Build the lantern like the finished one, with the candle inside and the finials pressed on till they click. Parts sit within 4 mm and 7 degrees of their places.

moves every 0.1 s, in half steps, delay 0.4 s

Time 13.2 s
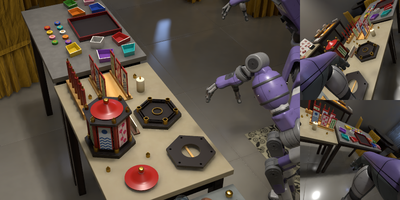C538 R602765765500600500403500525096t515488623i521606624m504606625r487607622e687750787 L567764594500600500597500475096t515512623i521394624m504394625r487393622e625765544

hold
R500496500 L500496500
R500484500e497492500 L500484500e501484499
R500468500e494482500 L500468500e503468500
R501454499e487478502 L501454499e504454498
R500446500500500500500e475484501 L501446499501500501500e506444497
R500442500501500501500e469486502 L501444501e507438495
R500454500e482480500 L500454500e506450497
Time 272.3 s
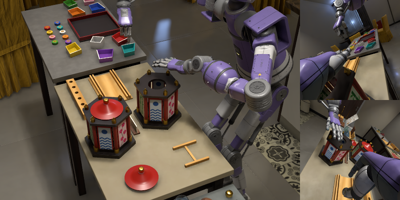C538 R467760710500600500507500400019t515523624i515571626m507543574r490540566e514720785 L518781658480594529578533446030t556396574i527357597m504346601r483356598e593741569

L496542502501498501500
L500536497
L501536499
hold
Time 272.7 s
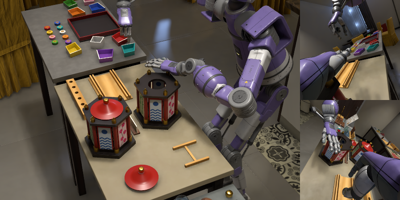C538 R467760710500600500507500400019t515523624i515571626m507543574r490540566e514720785 L511791671476591533578538451029t556396574i527357597m504347602r483356598e582757579

hold
R496500499
hold
hold
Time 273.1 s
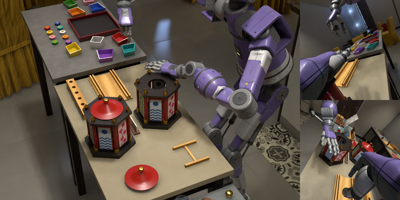C538 R468760710500600500507500400019t515523624i515571626m507543574r490540566e514720785 L510794671474591532578539451029t556396574i527357597m504347602r483356598e583760580

L500512497
L497492497e501490496
L479464500506500500500
L459444503503500497500
L431456505498500493500
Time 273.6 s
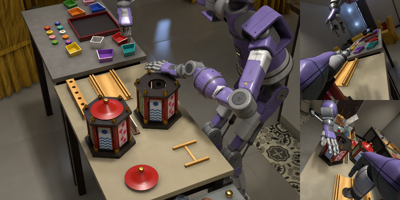C538 R467760710500600500507500400019t515523624i515571626m507543574r490540566e514720785 L511794671475592530578538450029t556396574i527357597m504347602r483356598e582760580

L414490506495500493500
L424522504495500493500
L449544503497500494500
L476546500
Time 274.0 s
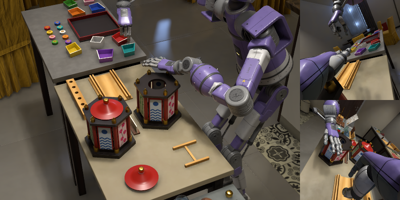C538 R467760710500600500507500400019t515523624i515571626m507543574r490540566e514720785 L506787671477592531579537451029t556396574i527357597m504347602r483356598e577755580

L494540500
L500534500e504514504
L503536500
L503536497
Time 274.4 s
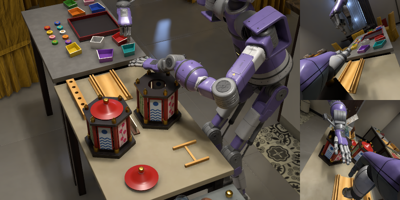C538 R467760710500600500507500400019t515523624i515571626m507543574r490540566e514720785 L491792672482594529581530449029t556396574i527357597m504347602r483356598e565752587

hold
L503532497
hold
hold
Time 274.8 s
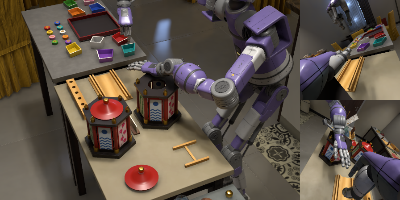C538 R467760710500600500507500400019t515523624i515571626m507543574r490540566e514720785 L490795672481594528580532449029t556396574i527357597m504347602r483356598e565753587

hold
hold
hold
hold
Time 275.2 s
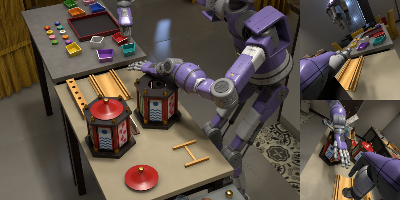C538 R467760710500600500507500400019t515523624i515571626m507543574r490540566e514720785 L490795672481594527580531449029t556396574i527357597m504347602r483356598e565753587

L503512497
L501490496506498497500
L489462488507492498500
L479440478508484500500
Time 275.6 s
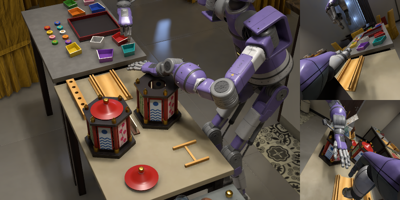C538 R467760710500600500507500400019t515523624i515571626m507543574r490540566e514720785 L490795672481594526580531449029t556396574i527357597m504347602r483356598e565753587

L468454463508476497500
L459482453508470497500
L453498447508468497500e504506498
L454504450508468497500e503508500
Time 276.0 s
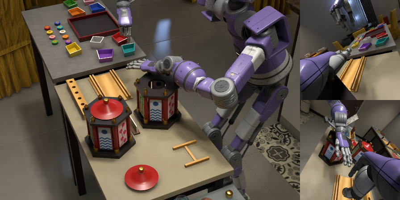C538 R467760710500600500507500400019t515523624i515571626m507543574r490540566e514720785 L488788669481594528583531454029t556396574i527357597m504347602r483356598e565751586

L462520458508472497500
L474540472506480497500
L485546484503490500500
L496540496
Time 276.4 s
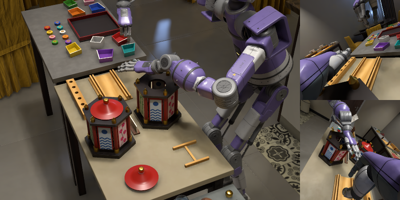C538 R467760710500600500507500400019t515523624i515571626m507543574r490540566e514720785 L479785659477593529592530476029t556396574i527357597m504347602r483356598e566751585

L500536500
L501536501
L503536500
hold
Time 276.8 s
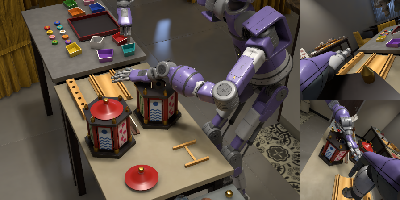C538 R467760710500600500507500400019t515523624i515571626m507543574r490540566e514720785 L475793655475592529594530485029t556396574i527357597m504347602r483356598e567755587

hold
hold
hold
hold
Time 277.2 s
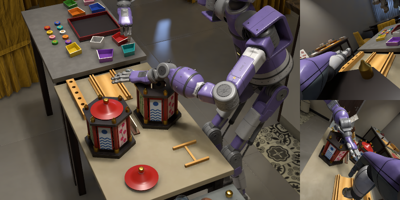C538 R467760711500600500507500400019t515523624i515571626m507543574r490540566e514720785 L475794655474593527594531484029t556396574i527357597m504347602r483356598e567757588

Rt508504500i500503500m499500502
Rt534520496i501527498m499504522r500499510
Rt549539482i505554487m497538549r498514540
Rt542555465i508560476m495591537r494560552
Rt512559456i509542476m498599507r493601520
Rt489545465i507519484m502565482r495588489
